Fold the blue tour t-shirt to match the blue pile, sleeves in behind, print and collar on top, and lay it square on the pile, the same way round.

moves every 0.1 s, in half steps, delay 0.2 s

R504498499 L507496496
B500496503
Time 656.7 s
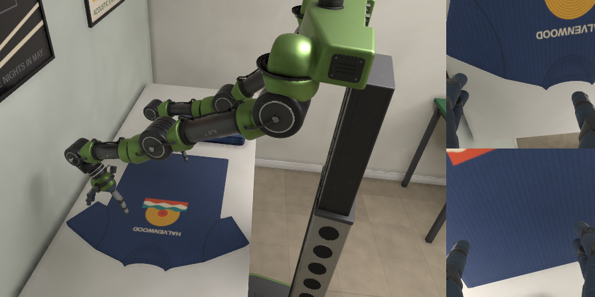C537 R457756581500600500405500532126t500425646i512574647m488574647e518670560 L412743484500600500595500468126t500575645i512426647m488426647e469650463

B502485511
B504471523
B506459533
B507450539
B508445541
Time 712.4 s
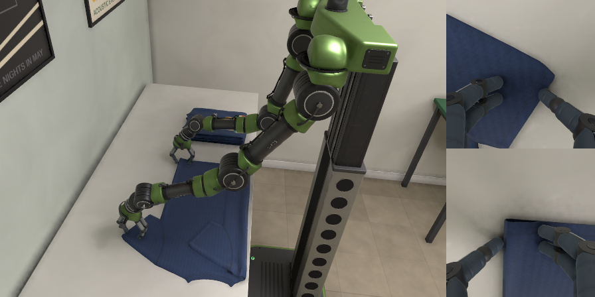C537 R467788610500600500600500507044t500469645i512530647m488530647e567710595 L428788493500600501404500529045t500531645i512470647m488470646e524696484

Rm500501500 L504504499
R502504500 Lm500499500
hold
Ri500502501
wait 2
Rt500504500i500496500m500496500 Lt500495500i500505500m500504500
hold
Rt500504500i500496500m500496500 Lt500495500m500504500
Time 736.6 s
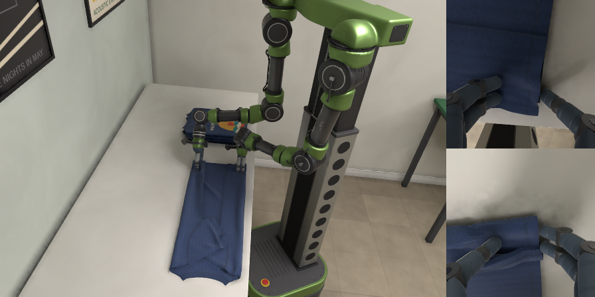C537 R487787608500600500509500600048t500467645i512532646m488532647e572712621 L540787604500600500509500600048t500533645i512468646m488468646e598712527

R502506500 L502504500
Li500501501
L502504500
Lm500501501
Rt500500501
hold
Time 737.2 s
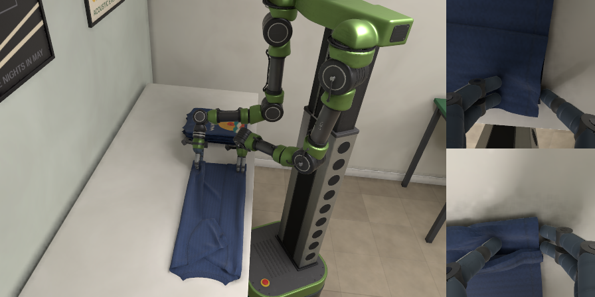C537 R487788608500600500509500600048t500467645i512532646m488532647e572712621 L540788604500600499509501600048t500533645i512468647m488468646e598712527

hold
Rt500505500i500495500m500495500 Lt500495500i500506500m500505500
hold
Rt500505500m500495500 Lt500495500
Rt500505500i500495500m500495500 L502506500t500495500i500506500m500505500
Rt500505500m500495500 Lt500495500
R502506502t500505500i500495500m500495500 L502504500t500495500i500506500m500504500
Rt500505500i500495500m500495500 Lt500495500i500506500m500504500
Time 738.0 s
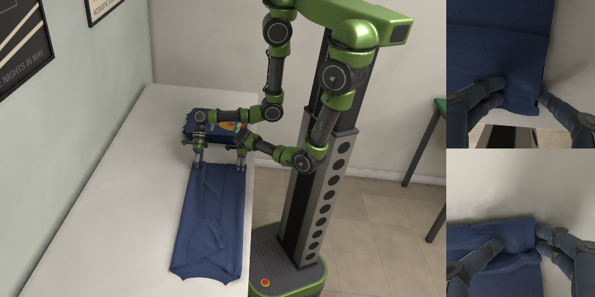C537 R486788608500600500509500600038t500471645i512527646m488526647e572712621 L540788603500600499509501600038t500527645i512473647m488472646e598712527

Rt500505500m500495500 Lt500495500m500504501
Rt500505500i500495500m500494500 Lt500495500i500506500m500504501
Rt500504500i500495500m500494500 Lt500495500m500504500
Rt500504500m500494500 L502506500t500495500i500506500m500505500
R502504502t500504500i500495500m500494499 Lt500495500i500506499m500505500
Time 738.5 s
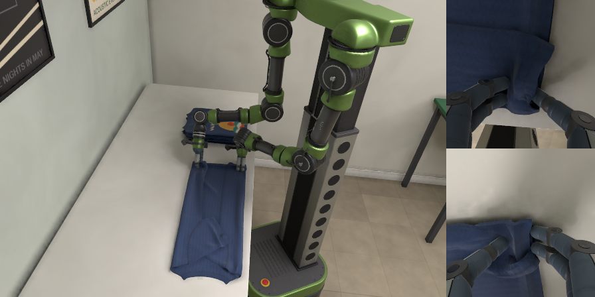C537 R486788607500600500509500600026t500477645i512520646m488519647e572712621 L540788603500600499509501600025t500520645i512478647m488477646e598712527

Rt500504500i500495500m500494499 Lt500495500i500506499
Rt500504500i500495500m500494499 Lt500495500i500505500m500504501
R502506502t500504500i500495500m500495500 L504504499t500495500i500505500
Ri500495500m500495500 Lt500495500i500505500m500504501
Rt500499501i500495500m500495500 Lt500494500i500505500m500505500
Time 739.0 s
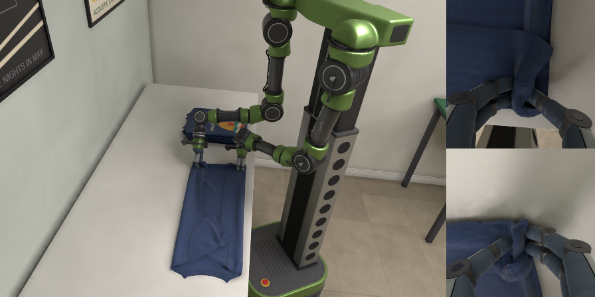C537 R486788608500600500509500600015t500481645i512514647m488512646e572712621 L540788603500600500509500600012t500513646i512485646m488483646e598712527

Ri500494500m500494500 Lt500494500i500506500m500505500
Rt500499500i500494499m500493499 Lt500493499i500506500m500501500
R504504501i500493499m500493499 Lt500492496i500506497m500505498
Ri500493499m500492499 L502506500t500480489i500516493m500515494
R504506499 Lt500470481i500524488m500524490
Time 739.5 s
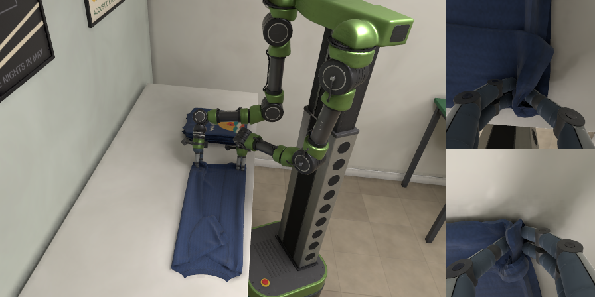C537 R486788608500600500509500600010t500481645i512508647m488508648e572712621 L540787603500600500509500600006t500509647i512487648m488485647e598712527

Rt500506498i500494497m500493497 L502504500t500469479i500527487m500526488
Rt500519493i500485492m500485492
R502504500t500529486i500478487m500477486
R502504500t500530484i500477486m500476485 Lt500470480
Rt500528485
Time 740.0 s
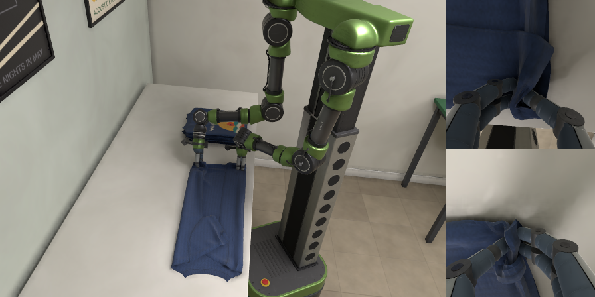C537 R487788608500600500509500600003t500483644i512503646m488503647e572712621 L540788603500600500509500600002t500506645i512488647m488487646e598712527

R502504500
L504506499
R502506502
hold
hold
hold
L502504500
hold
R502504500 L502506500
hold
hold
R502506502 L504504499
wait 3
R502494500 L502494500
R502480498 L504482497500500502500
R501462496500500502500 L503464495
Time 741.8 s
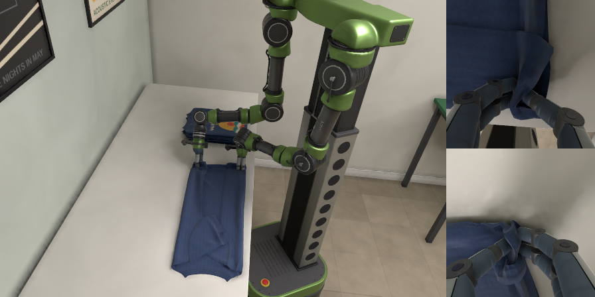C537 R487788608500600500509500600002t500483644i512503646m488503647e572712621 L540788603500600500509500600002t500506645i512488647m488487646e598712527

R501446494501500504500 L503452493501502504500
R502438491501500506500 L503442493501500504500
R504436491501500506500 L502438491501500506500
R502434491501500506500 L502436491501500506500
R502436491501500506500 L502436491502500508500
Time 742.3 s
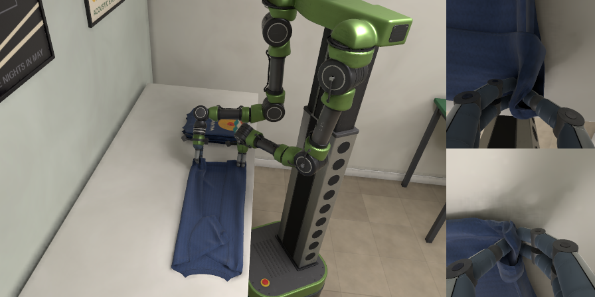C537 R486780607498600500509500600002t500484644i512503646m488502647e575712621 L540780603498600500510500600002t500506645i512488647m488487646e600712525

R502436489500500508500 L502438491500500508500
R502436489500500508500 L502438491500500508500
R502438489500500508500 L502438491502500508500
R502444491502500508500 L502444489502500508500
R503456493501500506500 L502454491
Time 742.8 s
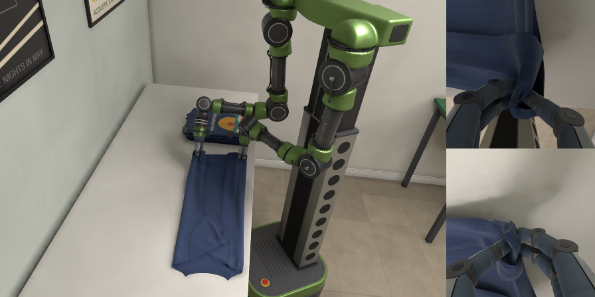C537 R486767605493600501509500600002t500484644i512503646m488502647e578711621 L540767601493600501510500600002t500506645i512488647m488487646e604712522

R501468496501500506500 L503468493499500504500
R501482496 L502482498
R502492498 L502492500500500502500
hold
hold
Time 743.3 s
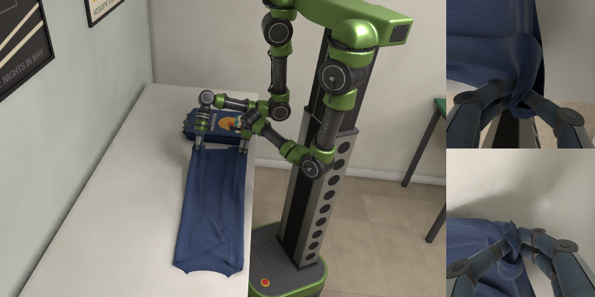C537 R486758604488599502509499600002t500484644i512503646m488502647e580711622 L540758599489599501510500600002t500506645i512488647m488487646e605712521

hold
hold
R502486500 L502486498500500502500
R502472498499502504500 L501472496501500504500
R501452496499502506500 L503454493499500506500
R502442491500502508500 L504442491500500508500
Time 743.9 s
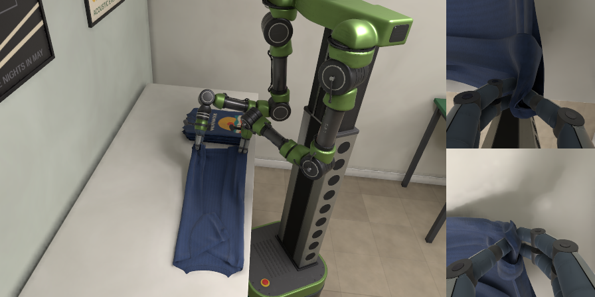C537 R486757603488599502509499600002t500484644i512503646m488502647e580711622 L540757599488599502510500600002t500506645i512488647m488487646e605712520

R502434489500500510500 L504434489500500510500
R502432487500500510500 L504432487500500510500
R501430485500500510500 L501430485500500510500
R503430483502500508500 L501430484502500510500
R502430481502500508500 L500432482502500510500
